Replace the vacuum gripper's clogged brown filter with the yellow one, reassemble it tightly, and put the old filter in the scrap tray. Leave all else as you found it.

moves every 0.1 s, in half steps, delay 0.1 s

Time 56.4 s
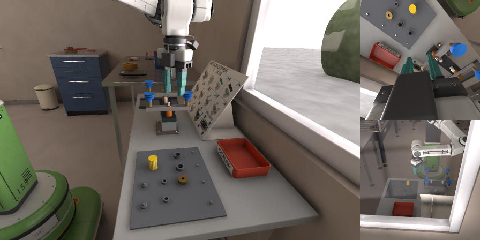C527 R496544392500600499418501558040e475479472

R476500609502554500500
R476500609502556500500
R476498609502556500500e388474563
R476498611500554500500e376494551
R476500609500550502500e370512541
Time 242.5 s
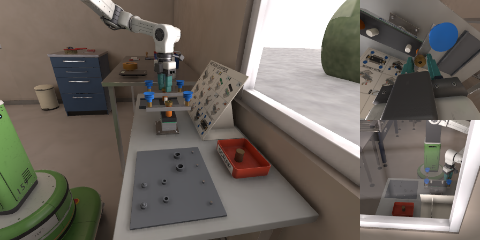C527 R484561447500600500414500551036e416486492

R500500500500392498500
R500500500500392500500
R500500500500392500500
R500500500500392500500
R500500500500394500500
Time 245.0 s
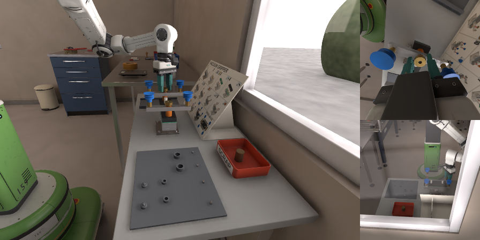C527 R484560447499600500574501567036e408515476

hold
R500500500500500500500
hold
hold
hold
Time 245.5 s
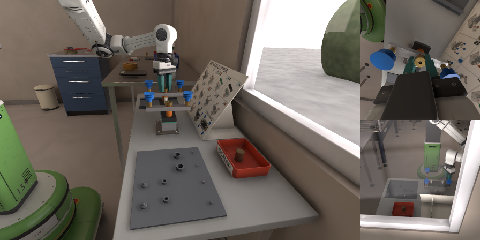C527 R484561447500600500574500567028e408516476

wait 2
R500498500500544500500e505472522
R500500500500588500500
R500500500500606500500
R500500500500608500500e516440538
R500500500500608500500
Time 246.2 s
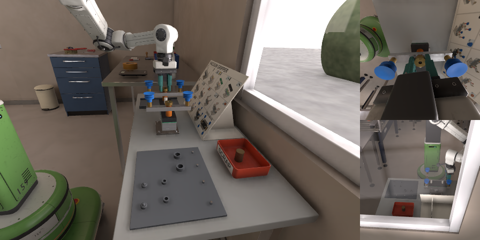C527 R484561447500600500599500514028e410505483

R500498500500608500500
R500498500500608500500
R500498500502608500500e521442525
R500500500502608500500
R500500500502608500500
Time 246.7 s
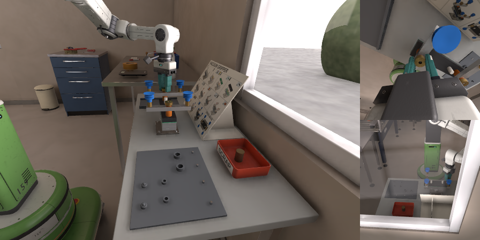C527 R484561447500600500566500425028e415490490

R500500500502608500500
R500500500502608500500e525448516
R500500500502608500500
R500500500502608500500
R500500500502608500500
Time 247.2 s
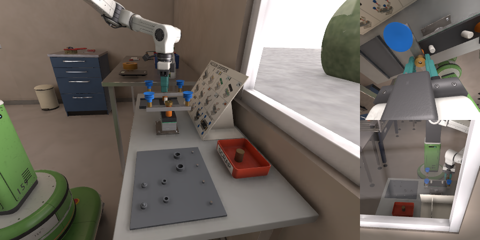C527 R484561447500600500475500403028e421478494

R500498500502606500500e513474505
R500498500500606500500e508486502
R500498500500608500500e502496500
R500498500500608500500e500498500
R500498500500608500500e496504499
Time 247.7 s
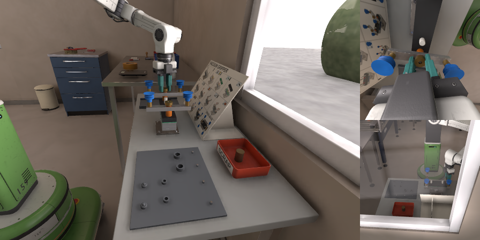C527 R484561447500600500406500467028e423474494

R500500500500608500500e500500500
R500500500500608500500e498504500
R500498500500608500500e498498502
R500498500500608500500e498502500
R500498500500608500500e500498500
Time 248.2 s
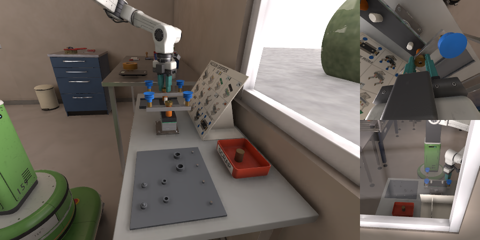C527 R484561447500600500420500560028e422475494

R500498500500608500500e500500500
R500498500500608500500e502496500
R500498500500600500510e500500500
R500498500500564500508
R500498500500524500500
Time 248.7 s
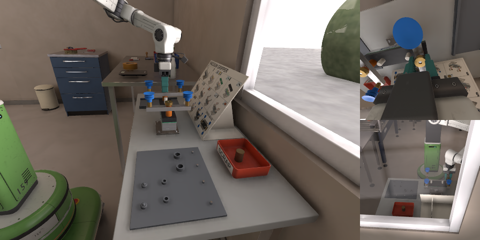C527 R484561447500600500500500600028e422474494

R500500500500504500500
R500500500500494500500
R500500500500456500500
R500500500500416500500
R498500500500396500500
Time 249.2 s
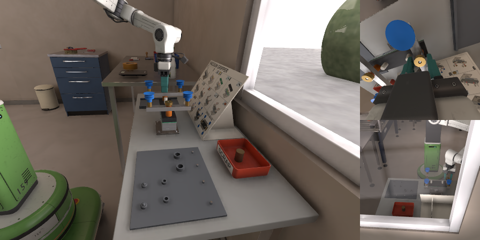C527 R484561447500600499484501599036e420478494

R500500500500392500500
R500500500500392500500
R500500500500392500500
R498498498500392500500
R500498500502394500500
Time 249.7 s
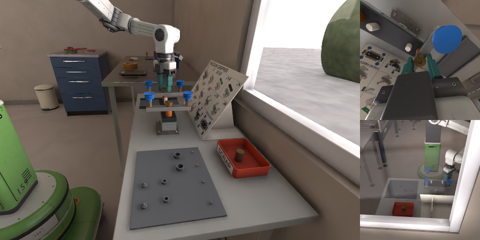C527 R484561447500600499409501542036e414490490

R500500500502394500500
R500502500500392500500
R500500500500392500500
R500500500500392500500e485560466
R500500500500392500500
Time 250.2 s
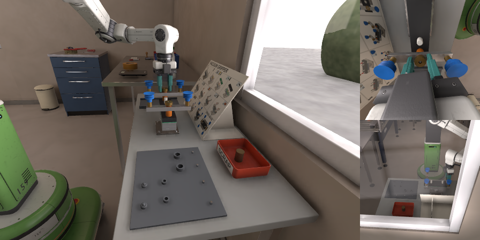C527 R484561447500600500415500448036e410504484

R498500500500392500500e491542474
R498500500502394500500e499520487
R500500500502394500500e503506497
R500498498500392500500e503496503
R500498500500392500500e503494505
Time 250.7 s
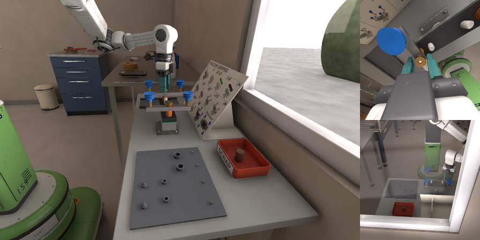C527 R484561447500600501496501400036e409510480

R500500500500392500500e500498502
R500500500500392500500e498502498
R500500500500392500500e500498502
R500498500500392500500e499496504
R500500500500392498500e497506495
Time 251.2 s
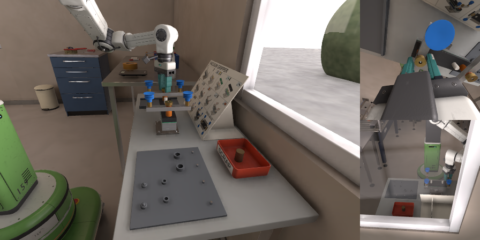C527 R484561447499600500581501441036e409509480

R500500498500392498500e497506495
R500500498500394500500e498502500
R500498500500394500500e500500500
R500498500500392500500e496504499
R498500500500398500500e495520487
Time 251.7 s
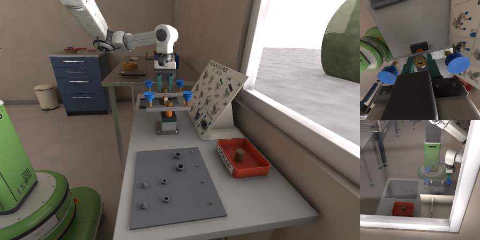C527 R484561447500600500594500534036e409511479

R500500500500436500500
R500500500500476498500
hold
R498500500500500500464
R500498498
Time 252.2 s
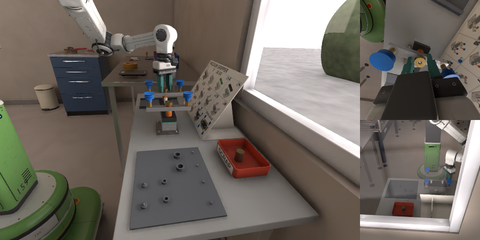C527 R484561447500600500574500567036e408514477

hold
hold
hold
hold
hold
